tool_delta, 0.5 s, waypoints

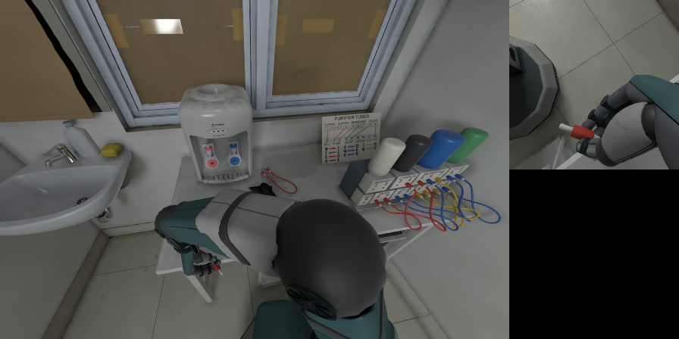R -127 586 202, 65 73 18, -65 67 -37, 7, tips 15 36 124, 21 60 125, 4 57 125. Base. Camera 1397, 0 66 75, 100 0 0

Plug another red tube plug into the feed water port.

R522416394501508510493t502515495i500491497m500494498 B500500500
